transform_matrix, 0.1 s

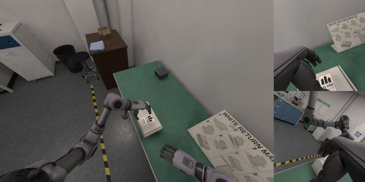R 290 -131 1023, 3 34 -94, 8 94 34, 74, tips 16 3 125, 25 91 126, 5 92 125, -15 91 122, -37 91 109. L 445 88 1063, -8 -37 -92, -78 60 -17, 73, tips 15 -3 124, 24 -90 125, 5 -91 125, -15 -91 122, -37 -89 109. Base. Camera 226 32 1649, 52 25 -81, 44 -90 0
right matrix: -0.996 0.083 0.030 0.290 0.088 0.936 0.342 -0.131 0.000 0.343 -0.939 1.023; gripper: 0.074; thumb: 0.016 0.003 0.125; index: 0.025 0.091 0.126; middle: 0.005 0.092 0.125; ring: -0.015 0.091 0.122; little: -0.037 0.091 0.109
left matrix: -0.618 -0.783 -0.079 0.445 -0.709 0.598 -0.374 0.088 0.340 -0.175 -0.924 1.063; gripper: 0.073; thumb: 0.015 -0.003 0.124; index: 0.024 -0.090 0.125; middle: 0.005 -0.091 0.125; ring: -0.015 -0.091 0.122; little: -0.037 -0.089 0.109
base: 0.000 0.000 0.000

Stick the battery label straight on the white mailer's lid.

right gripper: 0.073; thumb: 0.015 0.002 0.125; index: 0.024 0.091 0.126; middle: 0.005 0.091 0.125; little: -0.037 0.090 0.109
left matrix: -0.620 -0.781 -0.072 0.446 -0.717 0.602 -0.352 0.087 0.318 -0.167 -0.933 1.054; gripper: 0.069; thumb: 0.015 -0.007 0.124; index: 0.024 -0.088 0.125; middle: 0.005 -0.089 0.125; ring: -0.015 -0.089 0.122; little: -0.037 -0.088 0.109
